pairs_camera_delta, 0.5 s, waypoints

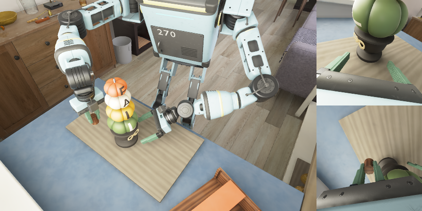R -258 50 814, 0 69 72, 72 -50 48, 23. L -70 106 877, -88 44 19, -21 -69 69, 110. Base. Camera 759, -1 -69 -73

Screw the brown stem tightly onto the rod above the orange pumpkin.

R: position x=+22 y=-131 z=-140 rotation rx=+0.2 ry=+0.0 rz=+0.0 grip=-8 | L: position x=+0 y=+0 z=+0
